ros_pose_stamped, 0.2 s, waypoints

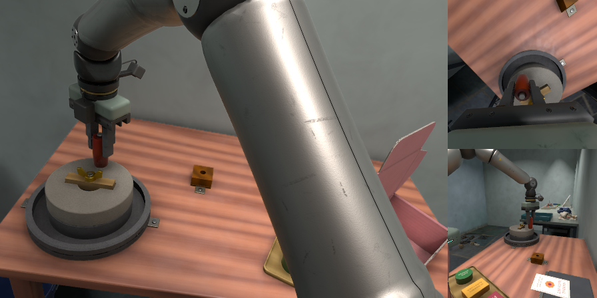R 511 389 931, 1 0 -100, -50 -87 0, 30. Camera -54 196 1363, 82 -7 -56, 4 -98 18
pose: {position: {x: 0.5106, y: 0.3892, z: 0.9313}, orientation: {x: -0.966, y: 0.257, z: -0.003, w: 0.001}}
gripper: {position: 0.0296}

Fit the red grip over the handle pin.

pose: {position: {x: 0.5107, y: 0.3891, z: 0.9306}, orientation: {x: -0.966, y: 0.257, z: -0.003, w: 0.000}}
gripper: {position: 0.0456}
